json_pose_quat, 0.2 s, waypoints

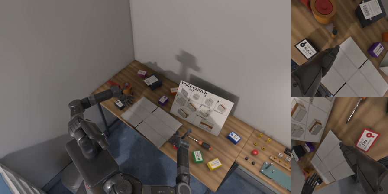R 532 4 919, -6 98 -16, 41 -12 -90, 28, tips 55 104 75, 26 140 101, 4 153 102, -17 145 98, -40 123 85. L 492 356 895, 34 -77 -54, -23 -63 74, 28, tips 56 -104 74, 26 -140 101, 4 -153 102, -17 -145 98, -39 -122 85. Base. Camera -23 -523 2273, 36 51 -78, 79 -61 -3
{"right": {"position": [0.532, 0.004, 0.919], "rotation": [0.637, -0.741, -0.180, -0.111], "gripper": 0.028, "thumb": [0.055, 0.104, 0.075], "index": [0.026, 0.140, 0.101], "middle": [0.004, 0.153, 0.102], "ring": [-0.017, 0.145, 0.098], "little": [-0.040, 0.123, 0.085]}, "left": {"position": [0.492, 0.356, 0.895], "rotation": [0.431, 0.878, -0.030, 0.207], "gripper": 0.028, "thumb": [0.056, -0.104, 0.074], "index": [0.026, -0.140, 0.101], "middle": [0.004, -0.153, 0.102], "ring": [-0.017, -0.145, 0.098], "little": [-0.039, -0.122, 0.085]}, "base": [0.000, 0.000, 0.000]}

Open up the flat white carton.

{"right": {"position": [0.532, 0.004, 0.917], "thumb": [0.056, 0.104, 0.074], "index": [0.026, 0.143, 0.097], "ring": [-0.018, 0.144, 0.097], "little": [-0.040, 0.122, 0.085]}, "left": {"position": [0.492, 0.356, 0.892], "index": [0.026, -0.143, 0.097], "middle": [0.005, -0.154, 0.102], "ring": [-0.017, -0.144, 0.098], "little": [-0.039, -0.123, 0.085]}}
